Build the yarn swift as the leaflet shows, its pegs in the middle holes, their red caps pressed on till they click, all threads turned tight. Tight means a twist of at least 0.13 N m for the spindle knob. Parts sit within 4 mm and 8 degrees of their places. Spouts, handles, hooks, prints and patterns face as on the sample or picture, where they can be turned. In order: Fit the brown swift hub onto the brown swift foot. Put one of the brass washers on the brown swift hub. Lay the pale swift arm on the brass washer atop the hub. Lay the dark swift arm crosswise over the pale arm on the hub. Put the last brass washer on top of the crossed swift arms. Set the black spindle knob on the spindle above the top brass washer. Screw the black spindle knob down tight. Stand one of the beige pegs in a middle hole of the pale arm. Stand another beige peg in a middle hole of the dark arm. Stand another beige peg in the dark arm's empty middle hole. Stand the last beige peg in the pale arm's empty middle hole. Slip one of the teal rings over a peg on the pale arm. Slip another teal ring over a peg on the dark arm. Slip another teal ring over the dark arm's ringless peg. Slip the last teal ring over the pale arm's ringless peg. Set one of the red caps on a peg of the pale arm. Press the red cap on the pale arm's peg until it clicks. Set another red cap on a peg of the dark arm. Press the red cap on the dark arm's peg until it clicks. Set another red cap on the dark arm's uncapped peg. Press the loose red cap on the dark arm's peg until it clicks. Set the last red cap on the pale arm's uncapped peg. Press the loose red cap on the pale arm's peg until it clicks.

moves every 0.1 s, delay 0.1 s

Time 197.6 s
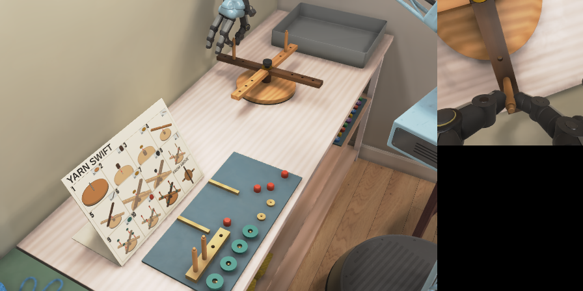C541 R516712650497600492421493439006t500484675i530597676m500513677r470595676e598602583

hold
R501500500
R501497499t500519491m500469484
R502494499501500501500t500507498m500489496
R502493499502500502500t500499500m500499500
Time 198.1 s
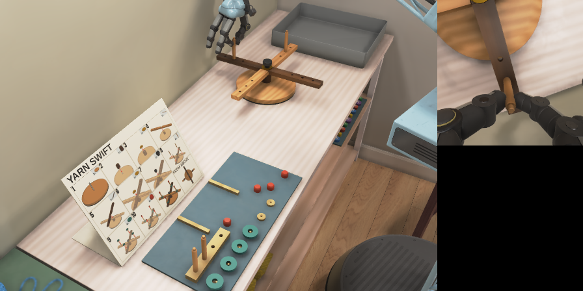C541 R516712650497600492421493439006t500484675i530597676m500513677r470595676e598601583

R502495499502500502500m500501500
hold
Rt500500499m500500499
Rt500498499m500502499
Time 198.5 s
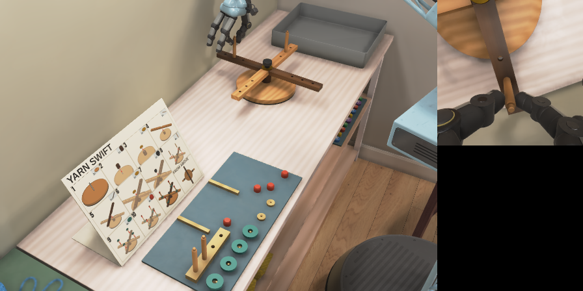C541 R516710650495600495421493439010t500482675i530597676m500515678r470595676e600597582

Rt500492500i500509495m500508500r500510495
Rt500490501i500516491m500510500r500519489
Rt500493501i500516490m500507500r500520488
R500498500t500498501i500514491m500503500r500518488
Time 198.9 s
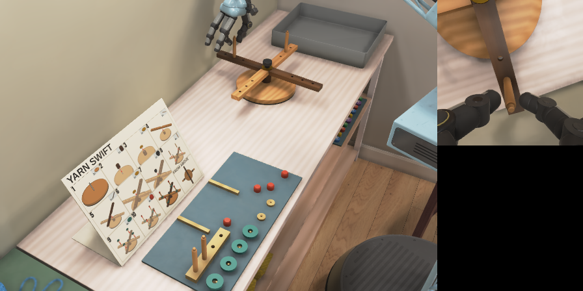C541 R516710650495600495421493439025t500475675i530609670m500523678r470607670e600597582

R500492500r500511492
R500483499i500508493r500508493
R501469498i500505496r500505496
R500460494i500505496
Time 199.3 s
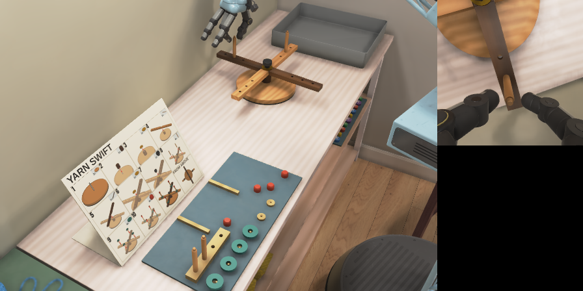C541 R516705650495600495421493439027t500474676i530616664m500524678r470622659e600595582

R498462480
R496473464i500507494m500499500
R494487451
R493498445500501500500
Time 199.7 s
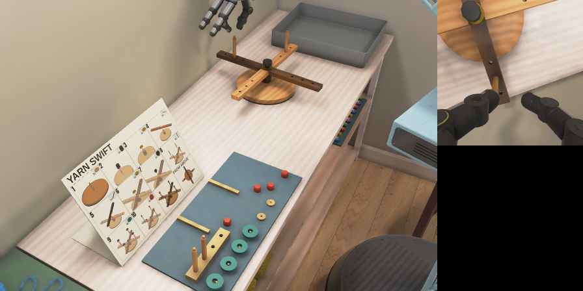C541 R515691639495600495421493439027t500474676i530622659m500524678r470625657e603582576

R493503443500502499500
R494503444500503499500i500501499
R494504444500503499500
R494504444500503500500
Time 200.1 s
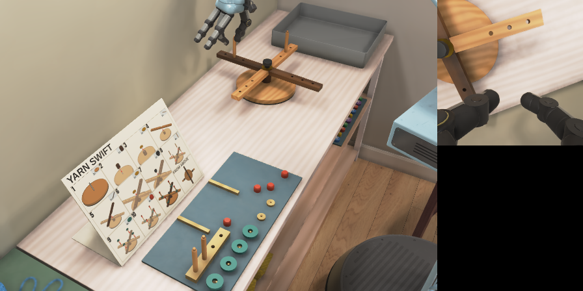C541 R513692615495600496419494442026t500474676i530624658m500524678r470625657e602569565

R493504443500504500500
R494504443499504499500
R494504443499503499500
R493503444500503499500
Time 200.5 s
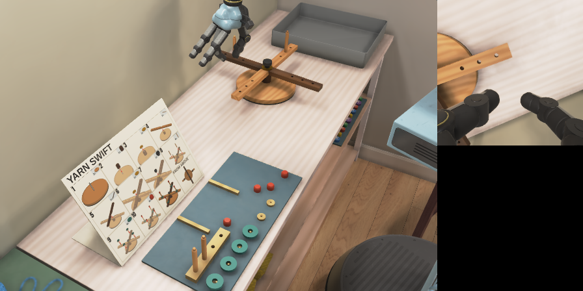C541 R510694591496600497416494446026t500474676i530623658m500524678r470625657e600560554

R493503443500503499500
R493504443500504500500
R494505444500504500500
R494503444500503499500
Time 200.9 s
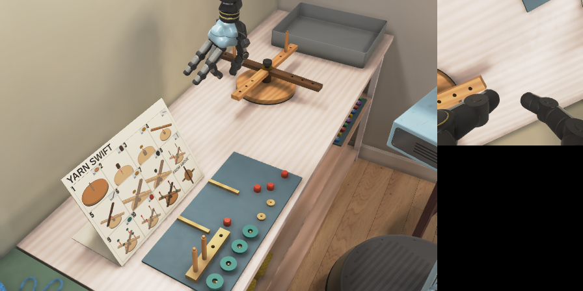C541 R508696566496600497413495451026t500474676i530623658m500524678r470624657e596555542

R494504443500503499500
R494504443500503499500
R494503444500504500500
R494504444500504499500
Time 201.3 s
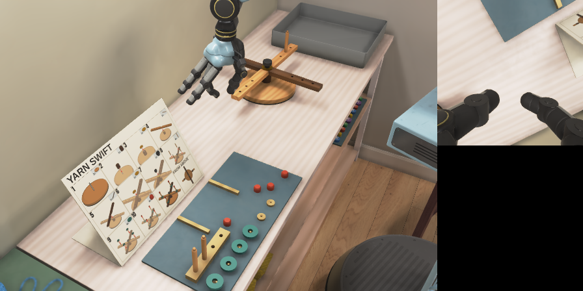C541 R505698542497600498411496455026t500474676i530623658m500524678r470624657e592551529

R494504444500503499500
R493504443500503499500
R493504443500503500500
R494504443500504500500
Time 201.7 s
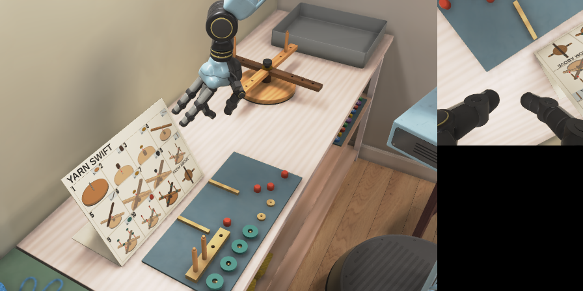C541 R502699518498600499408498460026t500474676i530623658m500524678r470624657e588550516

R494504444500504499500
R494503444500503499500
R494504444500503500500
R494504443500503500500
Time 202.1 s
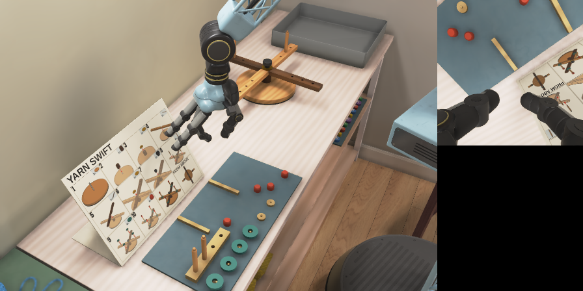C541 R500701494499600500406499465026t500474676i530623658m500524678r470624657e584551503

R494504443500504500500
R493504444500504499500
R494504444500503499500
R494504444500503500500
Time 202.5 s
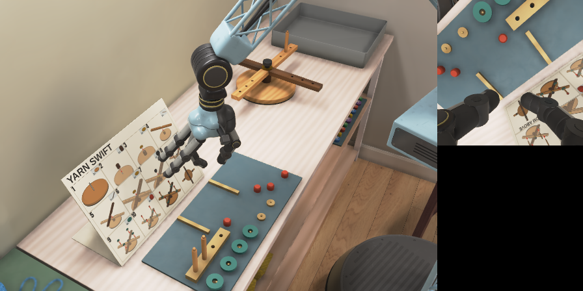C541 R497703469500600500404500471026t500474676i530623658m500524678r470624657e580553489

R494504444500503500500
R493504444499503500500
R494504443499502500500
R494506445500501500500
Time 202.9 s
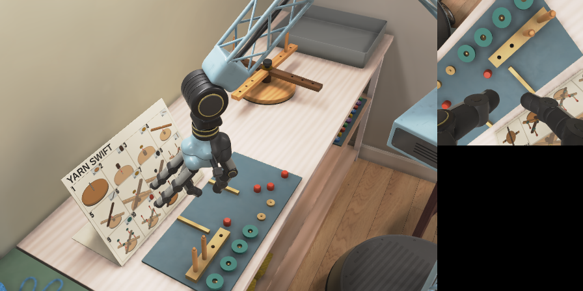C541 R495705445500600500403500475026t500474676i530623658m500524678r470624657e576558475

R495511452
R496518463
R498519480
R499515493
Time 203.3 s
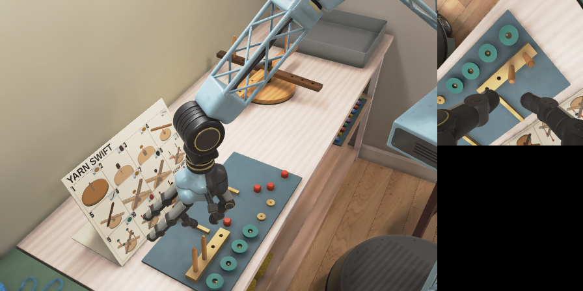C541 R493711426501600501403501476026t500474676i530623658m500524678r470624657e572565463

R500508500
hold
hold
hold
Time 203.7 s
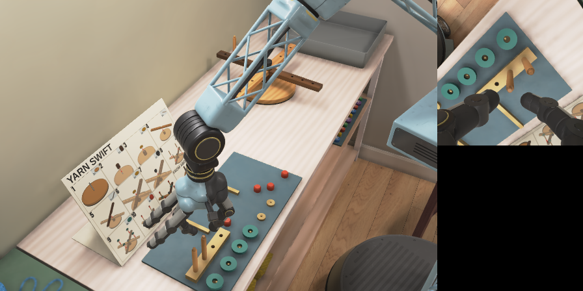C541 R493714425500600501403500476026t500474676i530623658m500524678r470624657e571567462

hold
R500504501
R499508501
R499514501500501500500
R500517500
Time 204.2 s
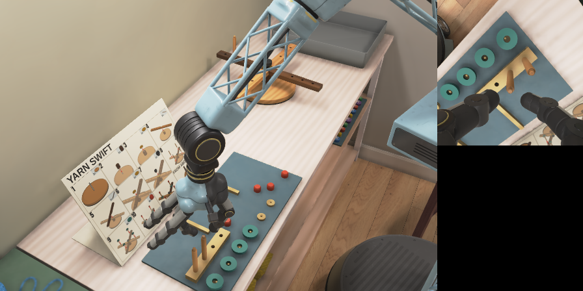C541 R493716426500600501403500475026t500474676i530623658m500524678r470624657e570568462

R500518500
R500517500t500502500m500499500
R501515501t500505500m500496500
R501511500t500505500
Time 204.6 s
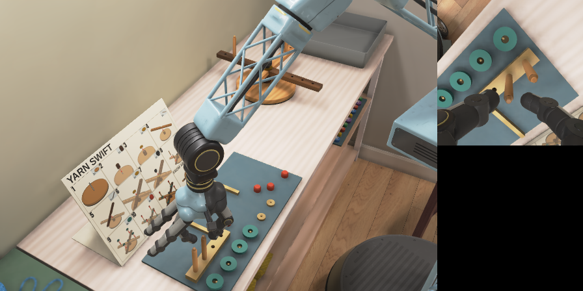C541 R492723426500600501403500476026t500474676i530623658m500523678r470624657e567573461

R500505500t500505500m500496500
Rt500505500m500496500
Rt500505500m500496500
Rt500505500m500496500
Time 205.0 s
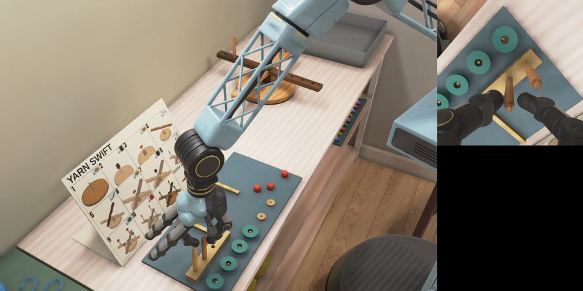C541 R492726426500600501403500476016t500480676i530623658m500519678r470624657e566574460

Rt500505500m500496500
Rt500504498i500501499m500494498
Rt500514494i500498502m500478490r500497503
Rt500523488i500494505m500465480r500493506
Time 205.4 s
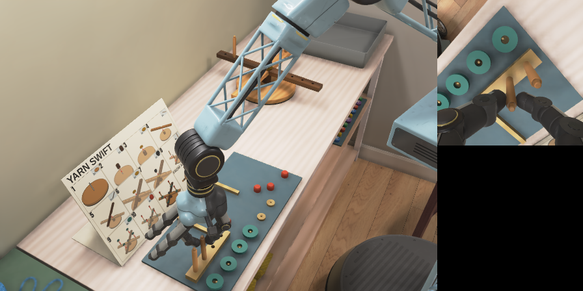C541 R492726426500600500403500476010t500484676i530623658m500517678r470624657e566574460

R500499500t500526486i500491507m500461477r500491508
R500493500i500491507m500461477r500492506
R501485501i500494505r500492506
R503471504i500497502r500493505
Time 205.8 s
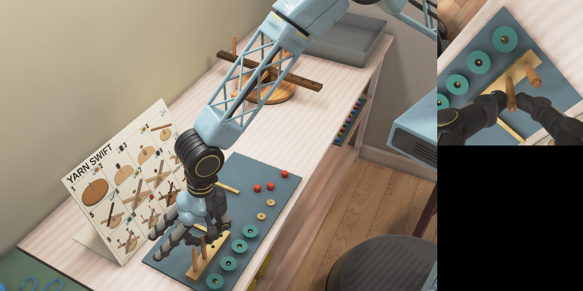C541 R492725426500600501403500476006t500486675i530612668m500515677r470616665e566574460

R505462510
R511465525
R518476539i500497502r500501499
R522487547
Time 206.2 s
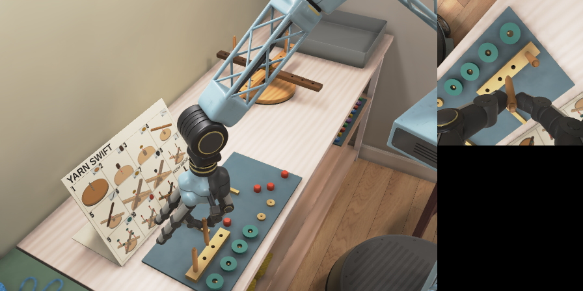C541 R495712431500600500403500476006t500486675i530609670m500515677r470606671e573564465

R524493549e516478524
R525495550e516481524
R525496551e516482526
R525496552
